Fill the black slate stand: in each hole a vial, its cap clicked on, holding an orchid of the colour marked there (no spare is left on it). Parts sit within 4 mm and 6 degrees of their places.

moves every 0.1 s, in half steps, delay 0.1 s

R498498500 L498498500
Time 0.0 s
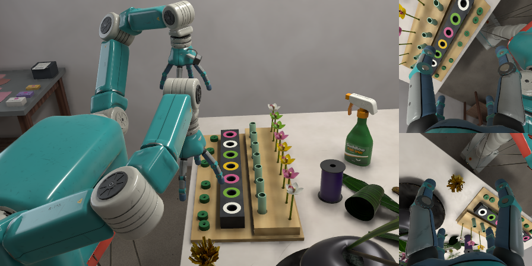C528 R487641456500600500521500598126t500427623i572500623m500572623r428500623e467606389 L484620546501600500479500402126t500573623i573500623m500427623r427500623e428585590

B499500503
B496500511
B491500522
R493496505 L491496504 B487500534
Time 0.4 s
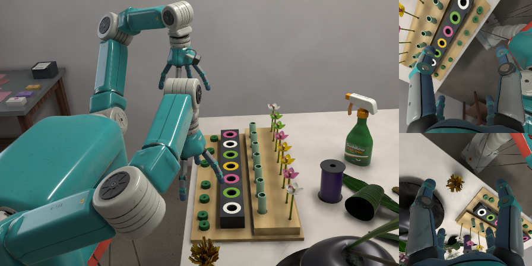C528 R487641458500600500520500598126t500427623i572500623m500572623r428500623e467606389 L482620548500600500481500402126t500573623i573500623m500427623r427500623e426585590

B483501544
B479502553
B476503564
L500498500 B474503577
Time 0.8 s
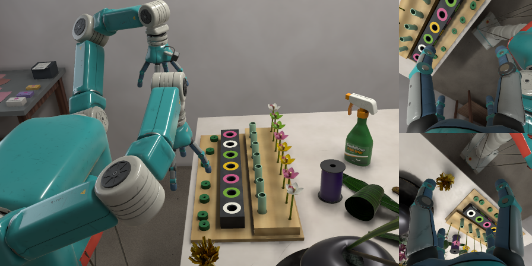C528 R478641468500600500509500600126t500427623i572500623m500572623r428500623e467606397 L463620557501600500492500400126t500573623i573500623m500427623r427500623e406585593

R500498502 B471503589
B469504598
L496496501 B468505604
B468507606
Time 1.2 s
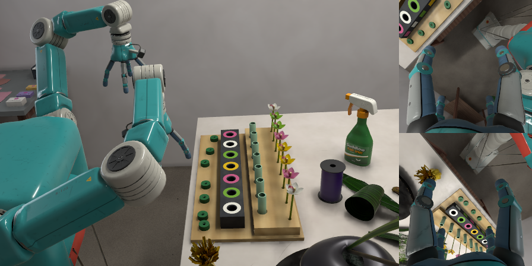C528 R464641483500600500490500599126t500427623i572500623m500572623r428500623e466606410 L432620567501600500511500401126t500573623i573500623m500427623r427500623e372585592

R500498500500498500500 L500498500500498500500 B469507608
B470509605
B471510602
B474511596
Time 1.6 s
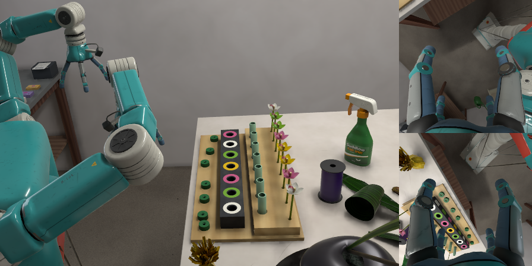C528 R446641497500600500467500594126t500427623i572500623m500572623r428500623e464606427 L395620572501600500534500406126t500573623i573500623m500427623r427500623e331586583

B478513590
B482514584
B485514576
L504498501 B489515565
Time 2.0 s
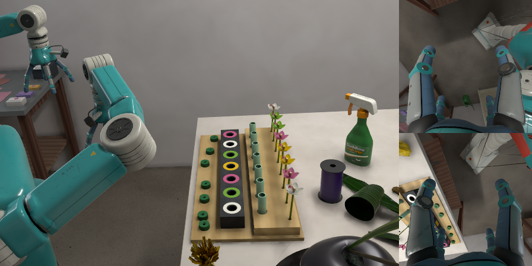C528 R430641506500600500451500587126t500427623i572500623m500572623r428500623e459606440 L368620571501600500549500413126t500573623i573500623m500427623r427500623e301586570

R502498498 B494515553
R502498500500502500500 L504498501500502500500 B498516535
R504500501 B504517519
B516517514
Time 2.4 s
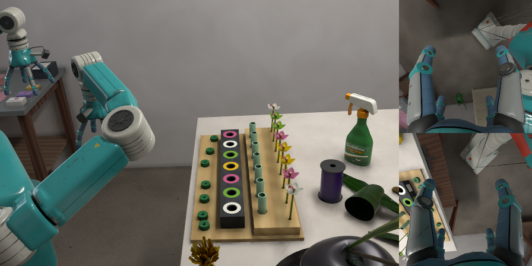C528 R422641511501600500443500582126t500427623i572500623m500572623r428500623e458606450 L354620570501600500557500418126t500573623i573500623m500427623r427500623e286585560

R502498500 L502498500 B530517506
B542516500
R513502507 L513502507 B551515504
B558514508
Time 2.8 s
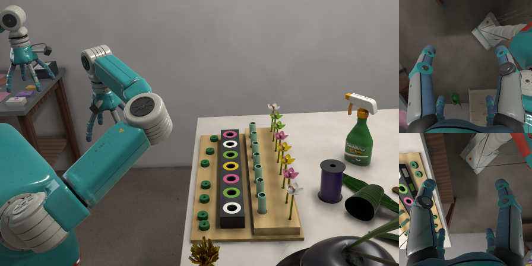C528 R428641526501600501436500577126t500427623i572500623m500572623r428500623e467606466 L355620578501600500564500423126t500573623i573500623m500427623r427500623e286585561

B561513511
L498496500 B560513510
B556513507
B550513504
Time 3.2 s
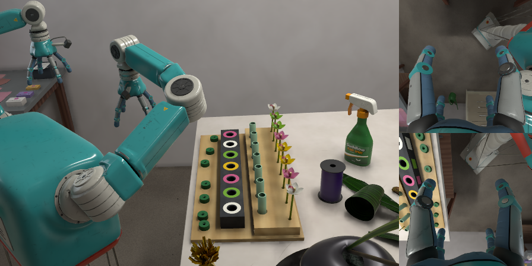C528 R443641548500600500429500570126t500427623i572500623m500572623r428500623e486606491 L365620593501600500571500430126t500573623i573500623m500427623r427500623e297585569

B538513498
B525514490
B512515481
B504515473
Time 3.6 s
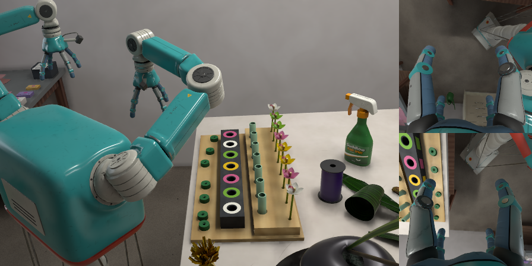C528 R450641561500600500426500567126t500427623i572500623m500572623r428500623e498606509 L370620603500600500575500433126t500573623i573500623m500427623r427500623e304585575

B502514475
B503513474
B504513464
B505512453
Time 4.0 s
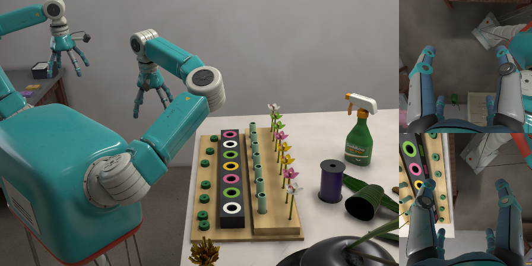C528 R455641558500600500431500572126t500427623i572500623m500572623r428500623e499606504 L378620605501600500570500428126t500573623i573500623m500427623r427500623e310585582

B506511444
R502498498 L502498498 B507510436
B509508428
L502498500 B510507421
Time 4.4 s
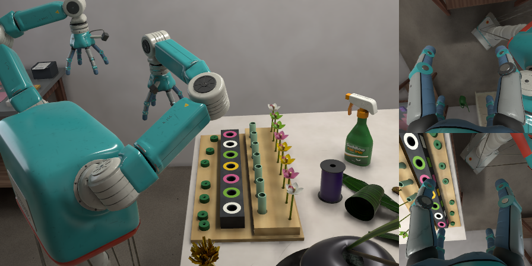C528 R465641551500600500442500581126t500427623i572500623m500572623r428500623e501606493 L395620609501600500559500419126t500573623i573500623m500427623r427500623e324585595

L504498501 B510505415
R500498498 B511503413
B512501413
B513499412
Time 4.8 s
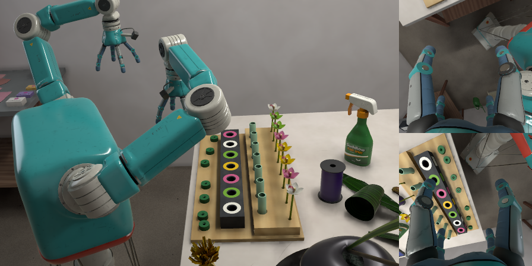C528 R478641538500600500461500592126t500427623i572500623m500572623r428500623e500606474 L424620610501600500539500408126t500573623i573500623m500427623r427500623e350585612

B514497412
B513495414
B512493419
B512491427
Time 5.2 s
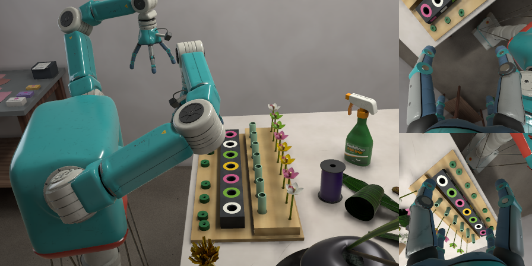C528 R490641520500600500486500599126t500427623i572500623m500572623r428500623e495606453 L456620604501600500514500401126t500573623i573500623m500427623r427500623e384585625

B512488438
B510486448
B508485458
L496498501 B507483465
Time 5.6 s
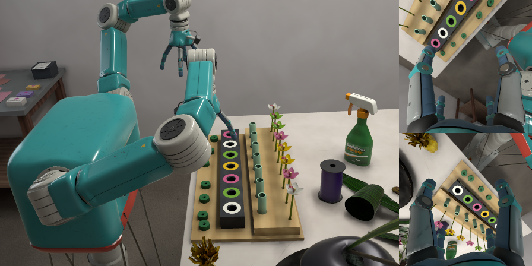C528 R498641504500600500508500600126t500427623i572500623m500572623r428500623e487606435 L482620592500600500493500400126t500573623i573500623m500427623r427500623e418585628

B506481471
L498498500 B504480479
B503479484
B502479487
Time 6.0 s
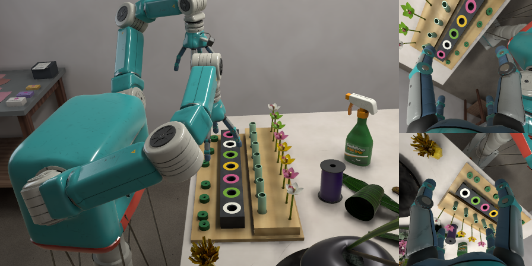C528 R501641496500600500517500599126t500427623i572500623m500572623r428500623e483606428 L493620586500600500484500401126t500573623i573500623m500427623r427500623e434585627

hold
hold
hold
R502498500 L502498500
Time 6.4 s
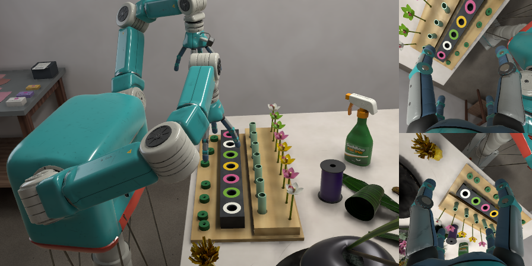C528 R499641496501600500518500598126t500427623i572500623m500572623r428500623e482606428 L492620586501600500483500402126t500573623i573500623m500427623r427500623e436585627

hold
hold
hold
hold
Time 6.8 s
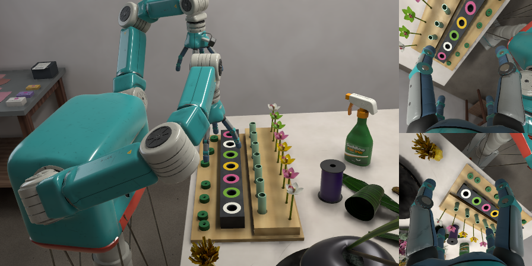C528 R499641495500600500518500598126t500427623i572500623m500572623r428500623e481606427 L493620585501600500482500402126t500573623i573500623m500427623r427500623e437585628

hold
hold
R491498486e492490480 L497516505500506500500t500494500i494500500m500506500r506500500 B500500500
R480496469e486480462 L493536515500512500500t500488500i488500500m500512500r512500500
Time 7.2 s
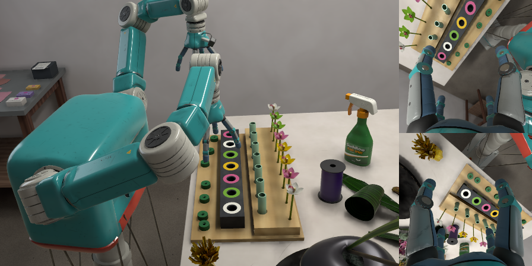C528 R499641495500600500518500598126t500427623i572500623m500572623r428500623e481606427 L493621585500600500481500402126t500573623i573500623m500427623r427500623e437585627

R472494459e484486453 L487554522500514500500t500488500i488500500m500512500r512500500
R474498459e486496454 L489570528500512500500t500491500i489500500m500511500r511500500e520576558
R481500457 L495576530500510500500t500494500i489500500m500511500r511500500e501564548
R481498459 L494570525500510500500t500495500i489500500m500511500r511500500e477526521
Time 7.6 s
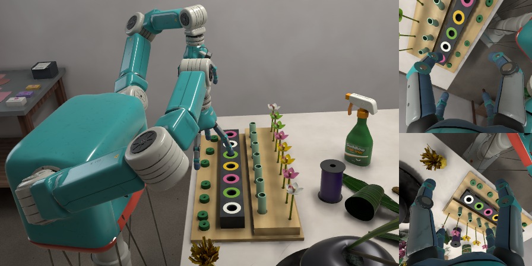C528 R494641486501600500519500598126t500427623i572500623m500572623r428500623e477603418 L492635590500600499471499404103t500559624i558500624m500442624r442500624e440597637

R471496456500498500500 L485566521500510500500t500495500i489500500m500511500r511500500
R464494449 L488576516500510500500t500494500i489500500m500511500r511500500
R468496441 L500592508500512500500t500493500i489500500m500511500r511500500
R473500438500502502500 L517594488500516500500t500492500i488500500m500512500r512500500
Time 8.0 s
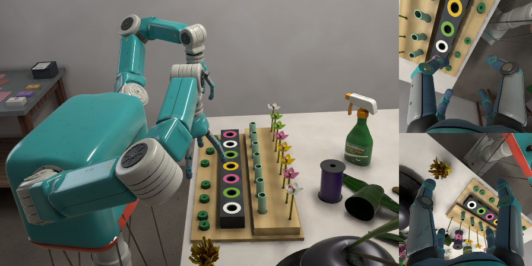C528 R489641475501600500518499598126t500427623i572500623m500572623r428500623e474604408 L490652594500600500464500407083t500552624i545500624m500455624r455500624e434599639

R471500438 L530584460500516500500t500491500i488500500m500512500r512500500
R470498442 L534560440500514500500t500491500i488500500m500512500r512500500
R471496448 L534534432500512500500t500489500i494500500m500506500r506500500e641618510
R472496451 L537520426500512498500t500488500i494500500m500506500r506500500e639606482
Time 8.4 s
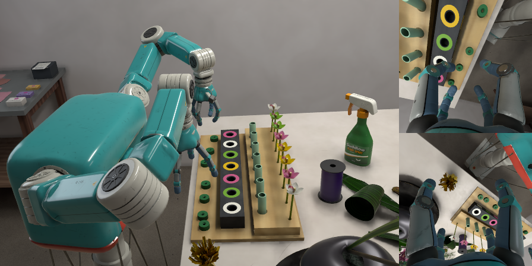C528 R483641462501600500518499598126t500427623i572500623m500572623r428500623e468605395 L497668584500600499453499412059t500541624i532500624m500468624r468500624e451612644

R470498444 L542512415500514498500t500487500e640590452
R467498437 L544508407500514500500t500495498i490500497m500510497r510500497e630572433
R467498437 L545508403500514500500t500499500i498500500m500502500r502500500e615550419
R466496441 L545508403500514500500t500498500e595520417
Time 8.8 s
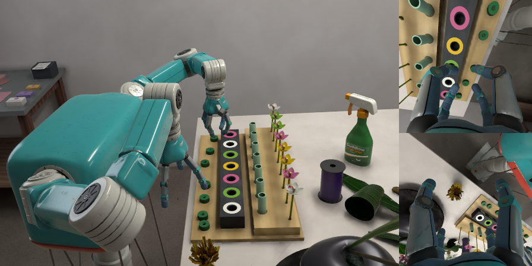C528 R477641449501600500518500598126t500427623i572500623m500572623r428500623e459607383 L506671565500600500445500417040t500529623i525500622m500475622r475500622e481632635

R466496441e439506453 L542508405500516500500i503500501m500497501r497500501e578498417
R466498441 L542506405500516500500e569496413
R469498446 L544508405498514500500e559504413
R474498453 L544510405498514500500e549494413
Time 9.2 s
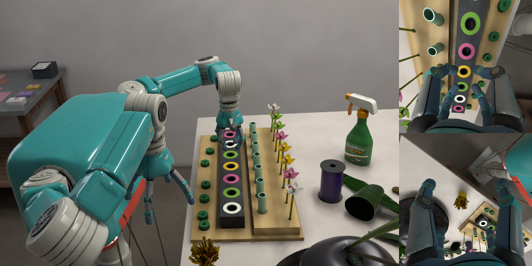C528 R470641436501600500518500598126t500427623i572500623m500572623r428500623e446608373 L516674544499600501435500424040t500527623i527500623m500473623r473500623e500634616

R481496465 L546508406498514500500e541488411
R487496477 L546506406498514498500
R492498488 L544508405498510498500
L544510407
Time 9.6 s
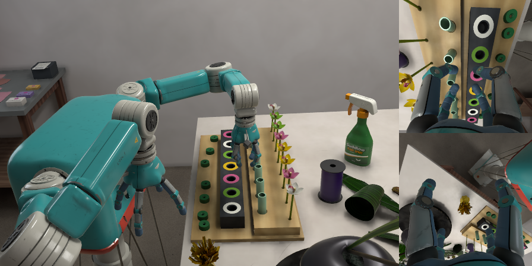C528 R466641429500600500518500598126t500427623i572500623m500572623r428500623e436610368 L527676523500600500428500431040t500527623i527500623m500473623r473500623e509633595

L543516411
L536524422500500500500
L521536453
L508540481
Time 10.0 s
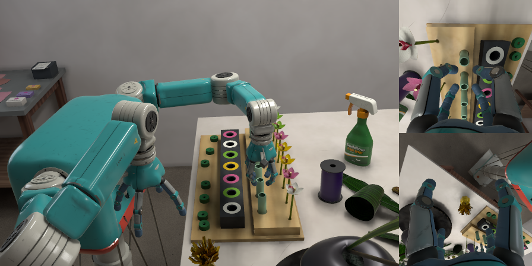C528 R467641429500600500518500598126t500427623i572500623m500572623r428500623e435610367 L535681504499600501427500432040t500527623i527500623m500473623r473500623e513635575

L500522498
L498504502
hold
hold
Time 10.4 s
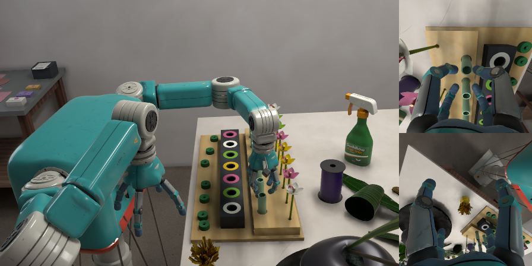C528 R466641429500600500518500598126t500427623i572500623m500572623r428500623e435610367 L536686503500600500427500432040t500527623i527500623m500473623r473500623e513638572

hold
hold
R496496501 L498496502
R496494501 L496494501
